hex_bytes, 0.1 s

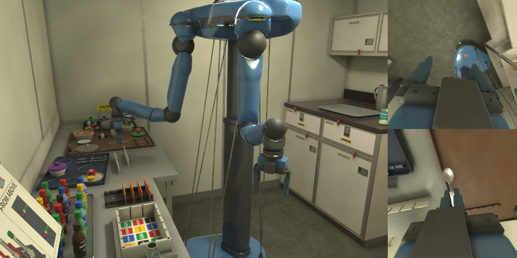R -433 514 1630, 0 100 1, -27 -1 96, 11. L 268 485 957, 0 100 0, -88 0 47, 94. Base. Camera 1445, 0 26 96, 100 1 0

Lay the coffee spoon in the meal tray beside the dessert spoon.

91071F80F807807827E94800800800800800800000800800800
